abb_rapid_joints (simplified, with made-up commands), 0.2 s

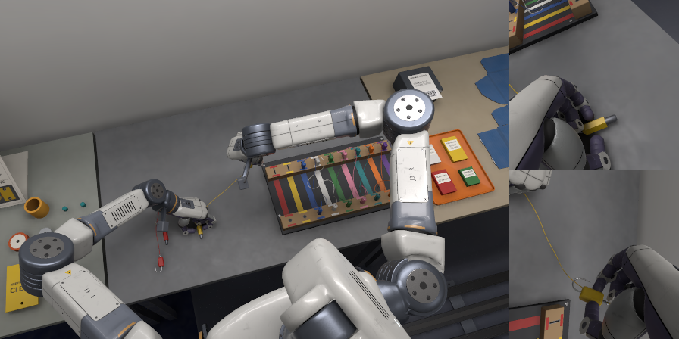R joints 100 29 -108 106 70 -67 29, 532 -84 967, 2 -43 -90, 66 68 -31, 4, tips 18 33 106, 18 60 108, 6 44 66, -10 42 59, -21 41 53. L joints 82 36 -120 86 134 -47 -65, 446 118 797, -31 5 -95, 5 100 4, 10, tips 17 -29 107, 17 -65 108, 6 -43 74, -10 -40 66, -21 -39 60. Torso joints 713. Base. Camera 44 86 1936, 43 -16 -89, -34 -94 0
T_ROB_R: MoveAbsJ [100.2,29.2,-108.0,106.4,70.3,-66.8,28.9], v10, fine, tool0;
T_ROB_R: g_MoveTo 4.2;
T_ROB_R: Set_thumb [17.9,33.2,105.7];
T_ROB_R: Set_index [18.1,60.2,107.8];
T_ROB_R: Set_middle [6.2,44.5,66.3];
T_ROB_R: Set_ring [-9.7,41.9,58.7];
T_ROB_R: Set_little [-21.2,40.7,53.3];
T_ROB_L: MoveAbsJ [82.3,35.7,-119.8,85.8,134.1,-47.5,-64.9], v10, fine, tool0;
T_ROB_L: g_MoveTo 10.3;
T_ROB_L: Set_thumb [17.4,-29.0,106.6];
T_ROB_L: Set_index [17.5,-65.1,107.5];
T_ROB_L: Set_middle [6.0,-43.4,74.1];
T_ROB_L: Set_ring [-10.0,-39.7,65.7];
T_ROB_L: Set_little [-21.2,-38.9,59.6];
Set_torso [712.6];
Set_base [0.0,0.0,0.0];

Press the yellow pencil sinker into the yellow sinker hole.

T_ROB_R: MoveAbsJ [100.1,29.1,-108.0,106.4,70.3,-66.8,28.8], v10, fine, tool0;
T_ROB_R: g_MoveTo 1.1;
T_ROB_R: Set_thumb [17.8,34.2,104.9];
T_ROB_R: Set_index [19.1,56.6,105.7];
T_ROB_R: Set_middle [6.2,44.5,65.9];
T_ROB_R: Set_ring [-9.8,41.8,58.0];
T_ROB_R: Set_little [-20.8,40.7,53.5];
T_ROB_L: MoveAbsJ [82.0,35.6,-119.6,85.5,134.1,-47.5,-65.1], v10, fine, tool0;
T_ROB_L: g_MoveTo 10.6;
T_ROB_L: Set_thumb [16.6,-28.4,106.2];
T_ROB_L: Set_index [17.4,-64.6,107.4];
T_ROB_L: Set_middle [6.0,-43.7,74.4];
T_ROB_L: Set_ring [-10.0,-39.8,65.5];
T_ROB_L: Set_little [-20.8,-38.8,59.6];
Set_base [0.0,-0.1,0.0];
